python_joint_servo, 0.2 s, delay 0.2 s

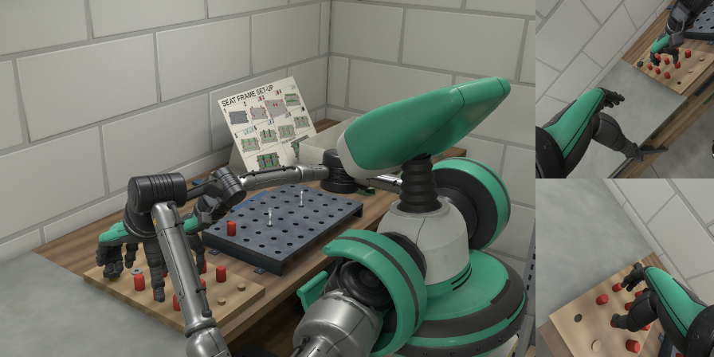R joints 97 7 -81 89 56 -79 57, 515 146 115, 0 -2 -100, 90 43 -1, 54, tips 14 12 124, 24 81 125, 6 82 125, -10 40 66, -21 39 60. L joints 125 103 -73 124 103 -90 10, 359 383 270, 0 0 -100, -97 24 0, 96, tips 15 12 123, 21 -106 124, 4 -106 125, -13 -107 122, -28 -104 102. Torso joints 204. Base. Camera -306 920 804, 56 -73 -40, -79 -61 1
right.servo_j([1.699, 0.115, -1.405, 1.555, 0.981, -1.385, 0.987])
right.gripper.move(0.054)
right.move_thumb(0.014, 0.012, 0.124)
right.move_index(0.024, 0.081, 0.125)
right.move_middle(0.006, 0.082, 0.125)
right.move_ring(-0.010, 0.040, 0.066)
right.move_little(-0.021, 0.039, 0.060)
left.servo_j([2.182, 1.806, -1.277, 2.161, 1.804, -1.577, 0.175])
left.gripper.move(0.096)
left.move_thumb(0.015, 0.012, 0.123)
left.move_index(0.021, -0.106, 0.124)
left.move_middle(0.004, -0.106, 0.125)
left.move_ring(-0.013, -0.107, 0.122)
left.move_little(-0.028, -0.104, 0.102)
torso.move(0.204)
base.move(0.000, 0.000, 0.000)

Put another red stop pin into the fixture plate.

right.servo_j([1.651, 0.070, -1.450, 1.529, 0.921, -1.342, 1.024])
right.move_middle(0.006, 0.081, 0.125)
left.servo_j([2.182, 1.807, -1.276, 2.160, 1.805, -1.577, 0.174])
